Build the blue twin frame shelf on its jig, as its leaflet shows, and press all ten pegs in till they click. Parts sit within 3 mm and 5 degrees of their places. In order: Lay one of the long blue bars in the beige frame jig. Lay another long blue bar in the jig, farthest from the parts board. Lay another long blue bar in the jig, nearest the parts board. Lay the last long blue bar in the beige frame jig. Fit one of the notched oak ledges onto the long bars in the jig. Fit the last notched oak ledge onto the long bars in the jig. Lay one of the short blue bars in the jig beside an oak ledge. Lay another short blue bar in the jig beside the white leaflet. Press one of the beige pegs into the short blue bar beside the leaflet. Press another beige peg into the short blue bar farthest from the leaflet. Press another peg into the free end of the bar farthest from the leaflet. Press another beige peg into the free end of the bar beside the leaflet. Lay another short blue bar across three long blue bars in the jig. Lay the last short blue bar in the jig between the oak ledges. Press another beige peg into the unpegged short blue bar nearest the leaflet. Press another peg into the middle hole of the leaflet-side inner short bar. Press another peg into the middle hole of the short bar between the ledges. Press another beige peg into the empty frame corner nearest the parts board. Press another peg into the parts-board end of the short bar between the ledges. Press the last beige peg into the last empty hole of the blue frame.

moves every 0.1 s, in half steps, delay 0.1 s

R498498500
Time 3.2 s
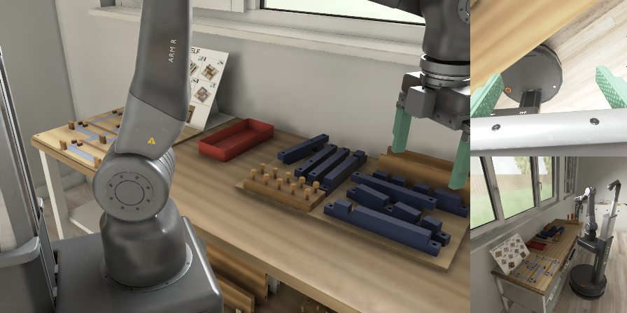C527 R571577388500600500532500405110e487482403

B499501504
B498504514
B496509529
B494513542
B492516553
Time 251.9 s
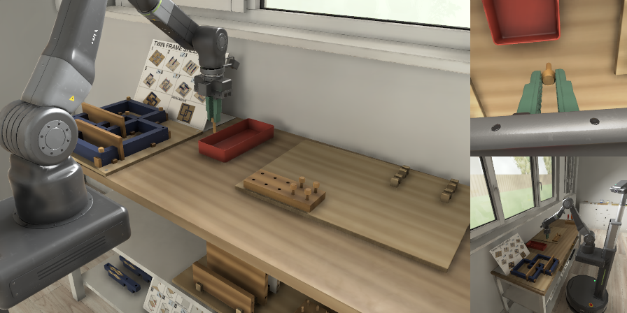C527 R479620550501600500576499435015e431499501

R420504570
R420504570
R422506568
R422504568
R420504568
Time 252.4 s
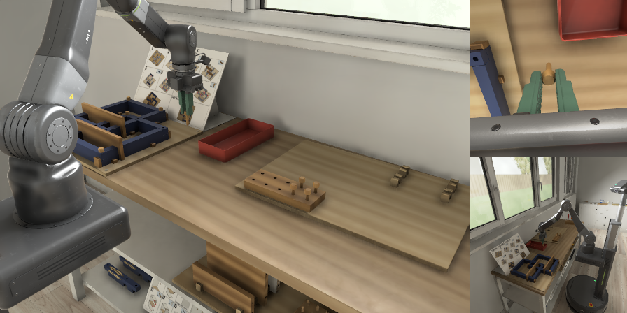C527 R457622569501600500576499435015e420502510

R420504570
R422504570
R422506568
R422506568
R422508568
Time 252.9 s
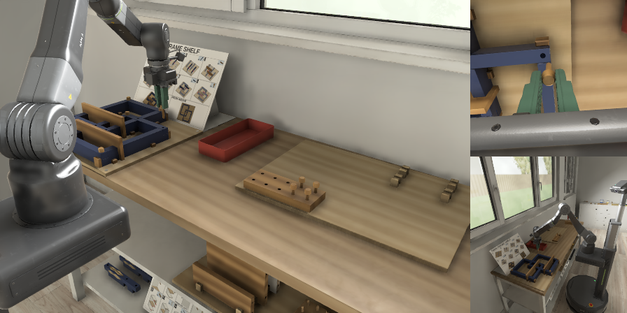C527 R435624589501600500576499435015e409508520

R422510568
R424514566
R432518560
R452520544
R470520524
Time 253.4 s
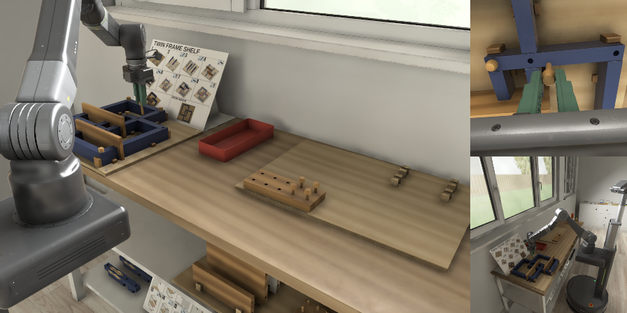C527 R416629606501600500576499435015e400518530

R486510508
hold
R500498498
hold
hold
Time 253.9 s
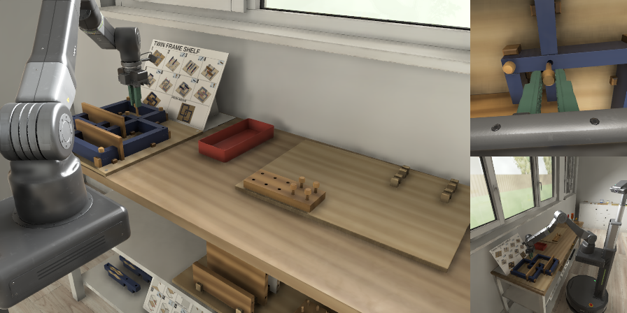C527 R414630607500600500576500435015e399520532

hold
R502496496
R504496494
hold
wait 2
R500504496
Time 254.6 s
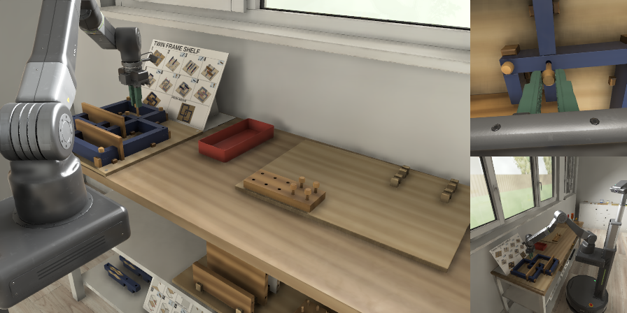C527 R414630607500600500576500435015e399519531

R498508496500500502500
R498514496
R500520498
R500524498
R500524498
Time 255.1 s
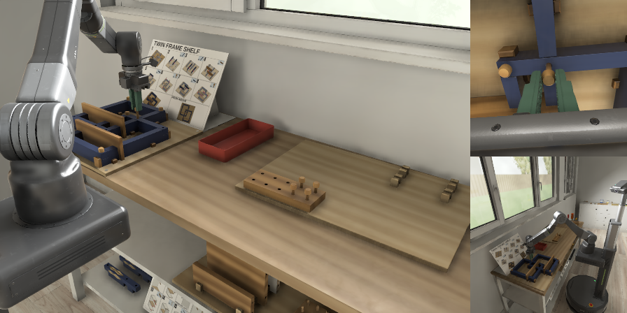C527 R414636607499600500576500435015e399522533

R500520496
R500520496
R500520496
R500524498
R500526498500500500500
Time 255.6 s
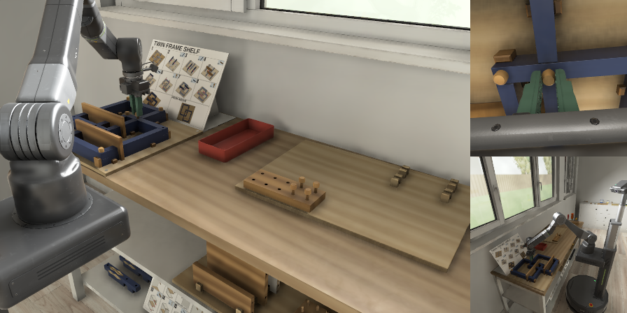C527 R414641607499600500576500435015e399524535

R500520498
hold
hold
R500504498
R500500498500500500512
hold
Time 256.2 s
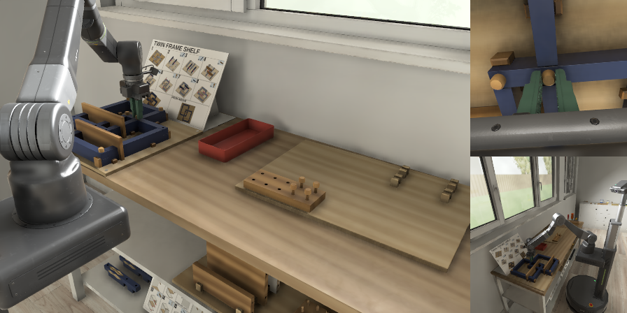C527 R414641607500600500576500435015e399525535

hold
hold
hold
R500496496
hold
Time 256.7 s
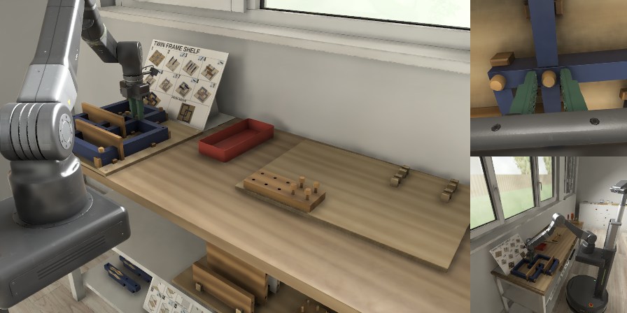C527 R414642607500600500576500435027e399525535

hold
R502476496
R508456492
R526446472
R546446450500500500503
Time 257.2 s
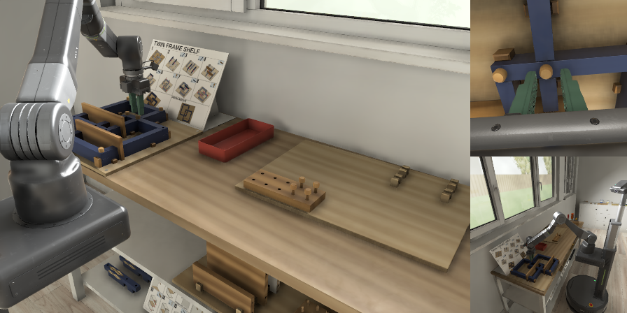C527 R418633603500600500576500435027e400519531

R562456434
R570472426
R572484424
R574490424
R574494422
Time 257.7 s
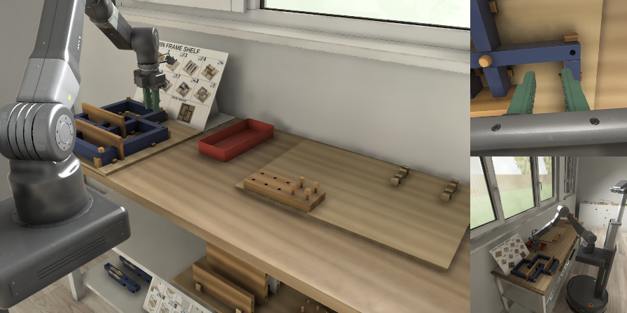C527 R436627585499600501576501435030e410507519

R574496422
R574498422
R574500422
R574500422
R574500422
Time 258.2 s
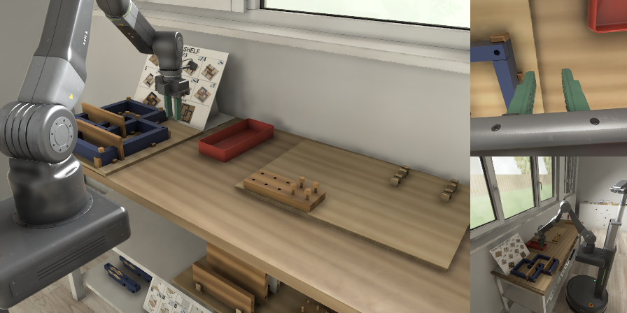C527 R458627562499600501576501435030e421502510

R574498424
R574500424
R574500422
R574500422
R572500424
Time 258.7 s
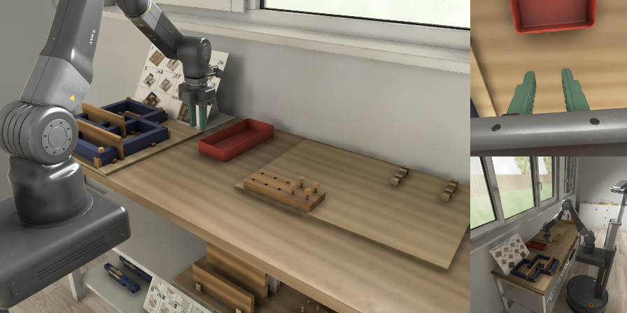C527 R477627544499600501576501435030e433499501

R572500424
R572500424
R574500422
R574500422
R572498424
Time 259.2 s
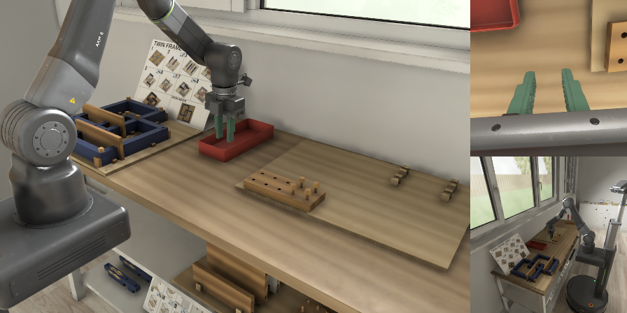C527 R500627521499600501576501435030e445499492

R572498424
R572500424
R572502424
R572502424
R572502424
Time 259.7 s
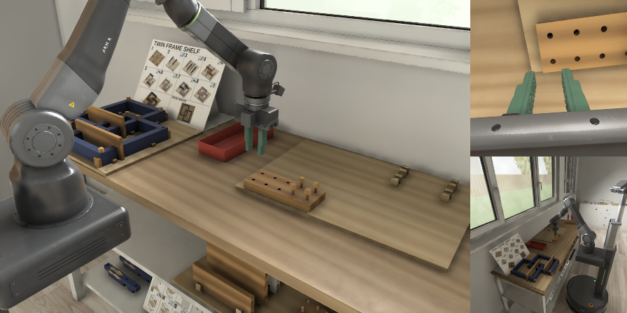C527 R519628502499600501576501435030e457503483

R572504426
R568510428
R562514434
R544518450
R526518470
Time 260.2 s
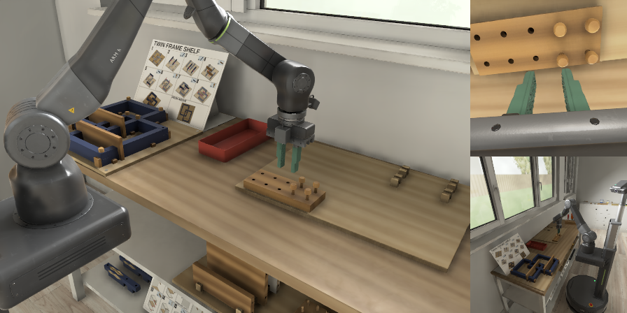C527 R537631484499600501576501435030e470509475

R512510488
hold
R496498500500500498500
hold
hold
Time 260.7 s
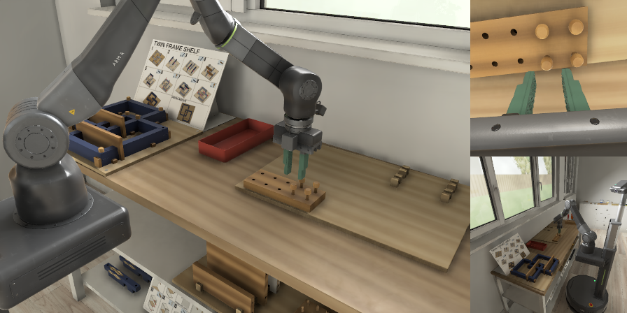C527 R538633483500600501576500435030e471510474

hold
hold
R496498502
R496498504
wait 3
R498512500
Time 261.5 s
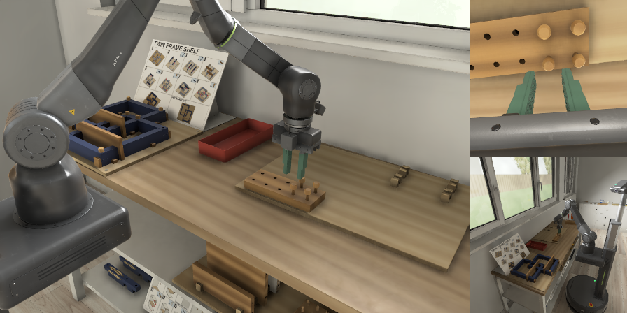C527 R538633483500600501576500435030e471510475

R500524502498500500500
R500530502
R498530502
R496526500
R498518500
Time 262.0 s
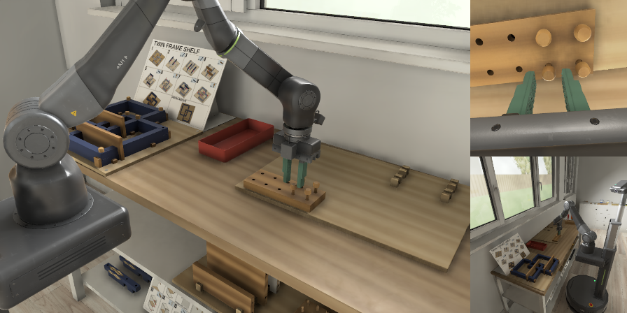C527 R538641484500600500576500435030e475515476

R498510498
hold
hold
R498496500500500498470
hold
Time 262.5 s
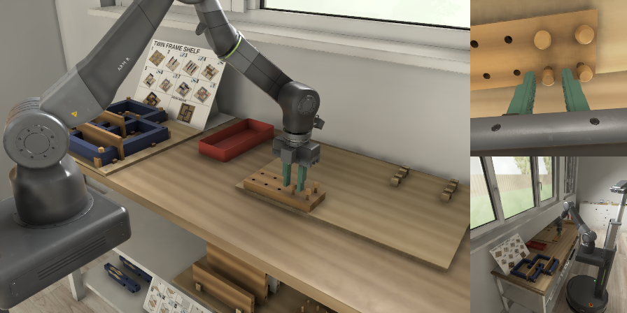C527 R538642483500600500576500435030e475515477

hold
hold
hold
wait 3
R496478500
R496454500
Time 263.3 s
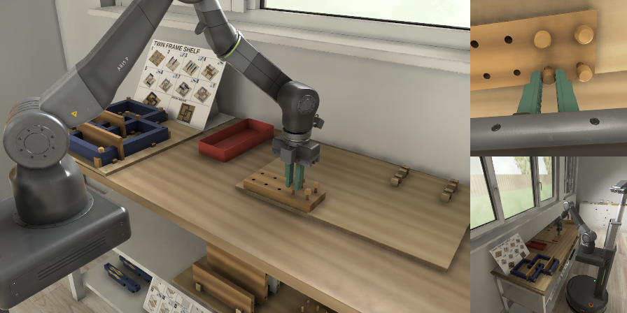C527 R538641483501600500576499435015e475514476

R496428500
R492414504
R470420520
R446436538
R424458552
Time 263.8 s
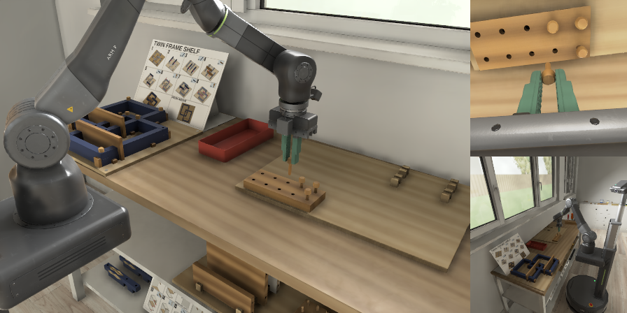C527 R532621488501600500576499435015e462503475

R414474558
R410488560
R408494560
R410498562
R410502562
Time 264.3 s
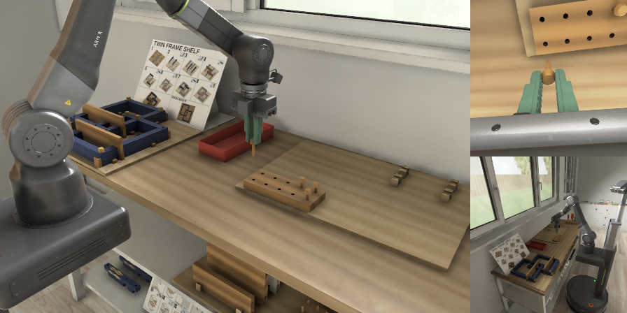C527 R506618506501600499576499435015e445495480

R410504560
R408504560
R408504562
R410504562
R410504560
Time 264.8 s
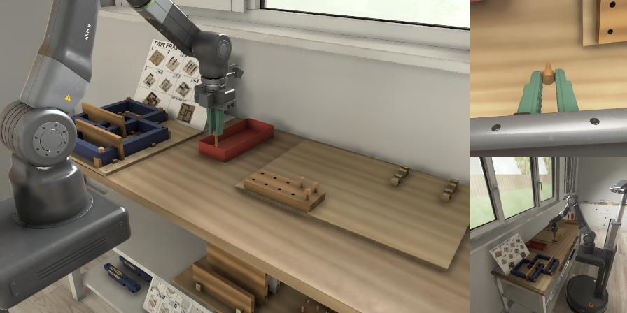C527 R483619521501600499576499435015e432491486

R410504560
R410504560
R412504560502500502500
R412504560
R410504560
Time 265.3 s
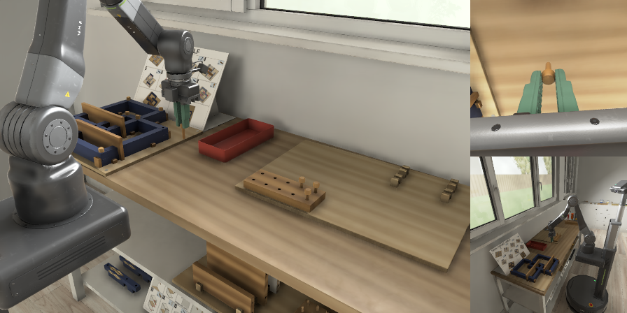C527 R458621538501600500576499435015e420491492

R410504562
R412504562
R412504560
R412504560
R412504560
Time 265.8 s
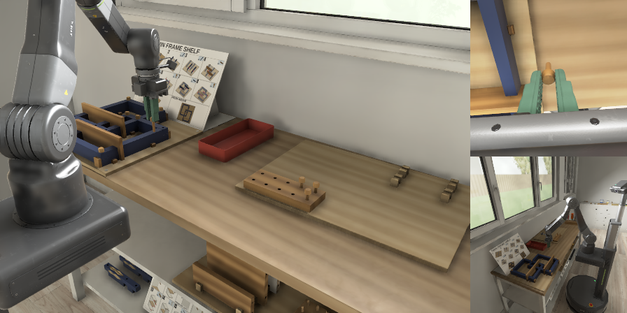C527 R431622557501600500576499435015e408493500

R412504560
R410504560
R412504560
R412504560
R412504560
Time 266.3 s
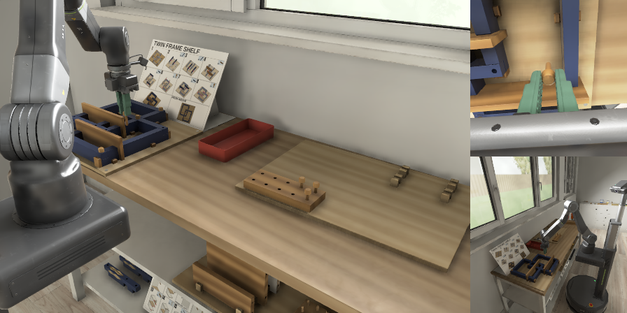C527 R406624574501600500576499435015e396498509

R412508560
R414510558
R418512556
R424516552
R444520538
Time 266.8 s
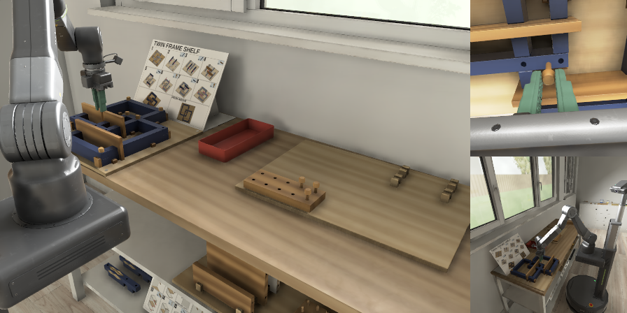C527 R385627588501600500576499435015e384507518

R466520522
R484512508
hold
hold
hold
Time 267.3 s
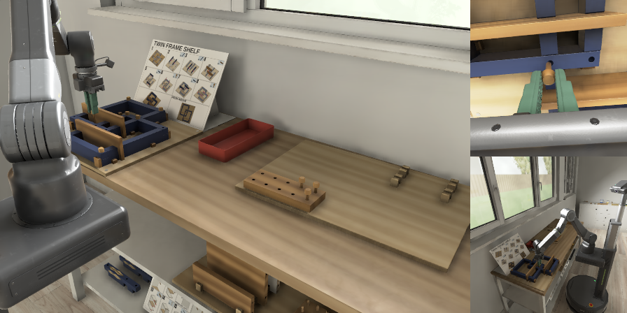C527 R380630591500600500576500435015e381511521

hold
hold
R502498496
R504498496
R504498496
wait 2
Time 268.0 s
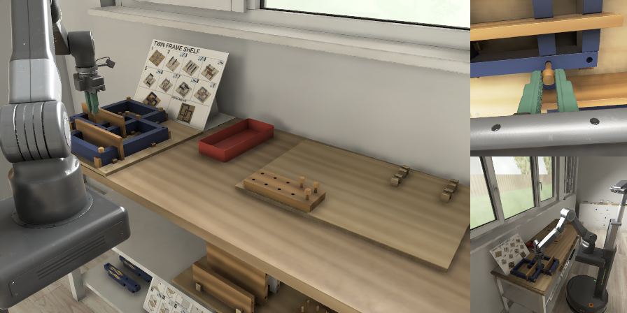C527 R381630591500600500576500435015e381510521

R498502496
R496506496
R498514496
R500520498
R500522498
R500524498
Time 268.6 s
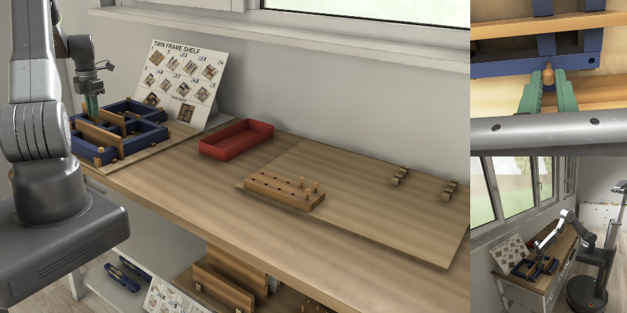C527 R380635591500600500576500435015e381512523

R500522498
R500520498
R500520498
R500524498
R500524498
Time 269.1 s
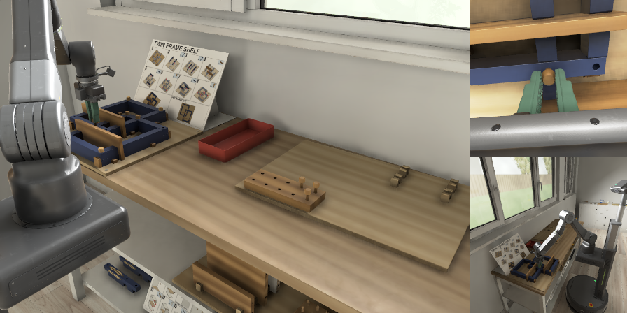C527 R380639590500600500576500435015e380515525

R500518498
R500512498
hold
hold
R500502498
R500498498500500502512
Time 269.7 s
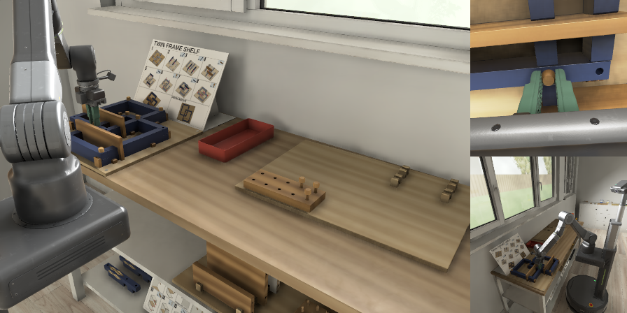C527 R380641590500600500576500435015e380516526

hold
hold
hold
hold
hold
R504476498
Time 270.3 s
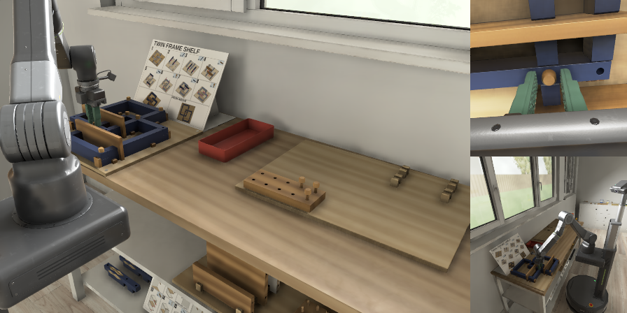C527 R380641590500600500576500435027e380516526

R510454492
R532444476
R558446460500500500503
R578458452
R588472446
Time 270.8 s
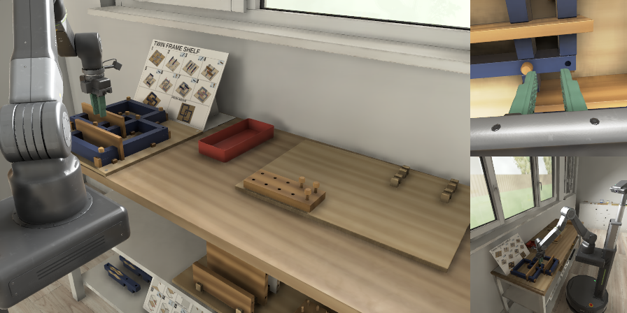C527 R394628582499600500576501435030e388505517

R592484442
R592490440
R592496442
R592498442
R592498442
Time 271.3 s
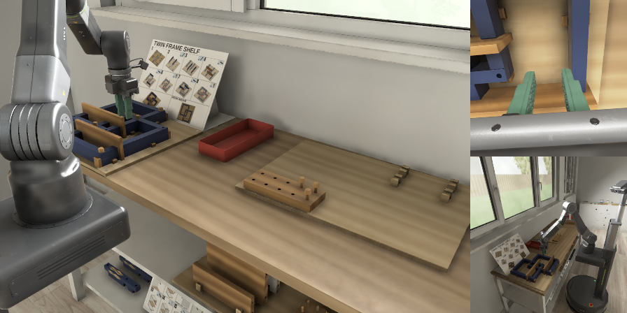C527 R420627567499600500576501435030e401498509

R592498440
R592500440500500498500
R592500440
R592498442
R592498442
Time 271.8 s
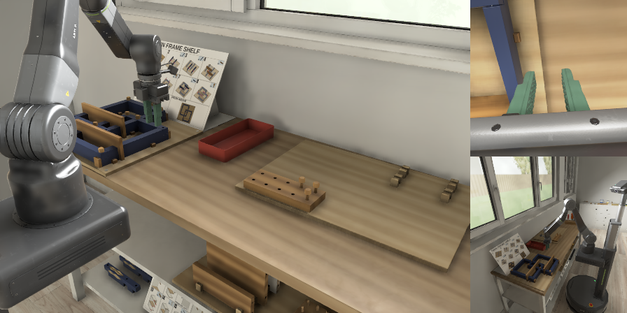C527 R443627553500600500576501435030e414495503

R592500440
R592500442
R592500442
R592500442
R592500442
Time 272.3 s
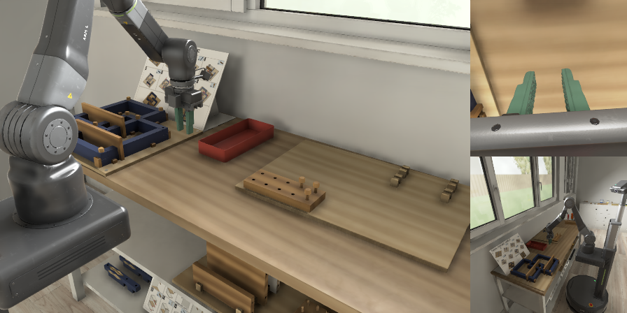C527 R472627536499600500576501435030e428495497

R592500442
R590500440
R590498442
R590498442
R592500442
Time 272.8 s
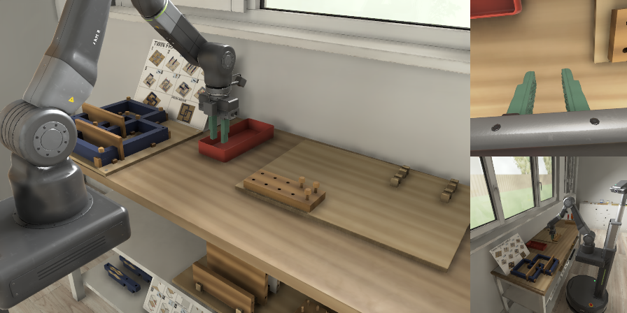C527 R495627522499600500576501435030e443498491

R592500442
R590500442
R590500442
R590500442
R590502442
